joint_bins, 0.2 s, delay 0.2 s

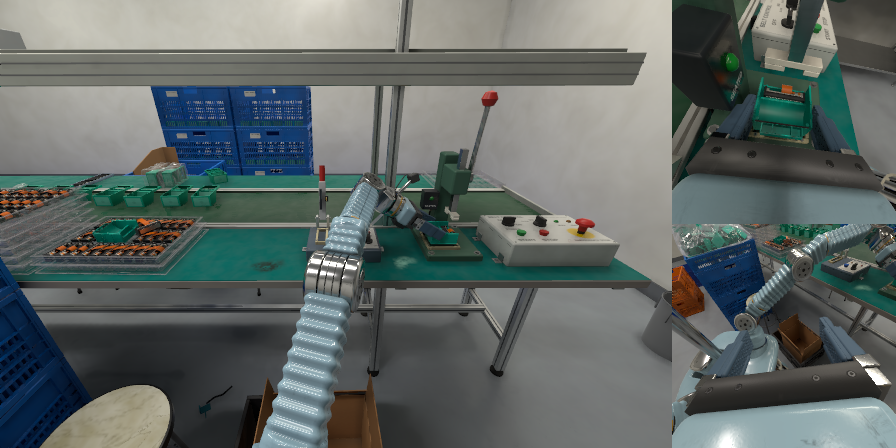R joints -34 -5 -24 96 47 94 86, 339 -88 201, -21 91 -36, 97 25 6, 94. L joints 10 42 -27 36 59 79 102, 720 356 67, 61 -61 -50, -71 -70 -1, 75. Torso joints 229. Camera 38 66 414, 63 64 -44, 71 -71 0

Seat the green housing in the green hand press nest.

128 128 128 128 128 128 128 255 129 129 128 129 128 128 128 146 128
